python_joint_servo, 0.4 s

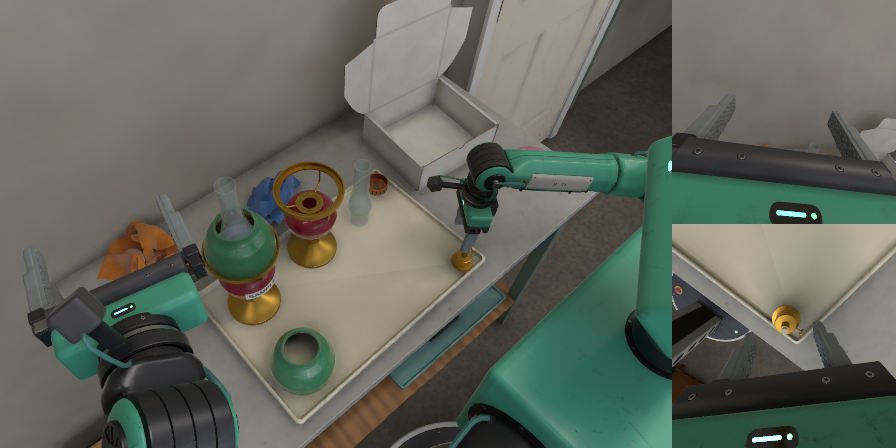R joints 29 52 -46 124 -120 97 4, 430 -252 130, -1 7 -100, 78 -62 -5, 66. L joints 43 66 20 138 -111 80 35, 451 376 690, 98 -19 -7, -19 -98 2, 110. Torso joints 803. Base. Camera 103 391 1101, 44 -37 -82, -64 -77 1
right.servo_j([0.509, 0.913, -0.801, 2.171, -2.091, 1.695, 0.072])
right.gripper.move(0.066)
left.servo_j([0.743, 1.157, 0.347, 2.407, -1.945, 1.393, 0.613])
left.gripper.move(0.110)
torso.move(0.803)
base.move(0.000, 0.000, 0.000)

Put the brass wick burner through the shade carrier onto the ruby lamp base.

right.servo_j([0.486, 0.936, -0.863, 2.201, -2.178, 1.691, 0.010])
left.servo_j([0.743, 1.156, 0.346, 2.406, -1.946, 1.392, 0.613])
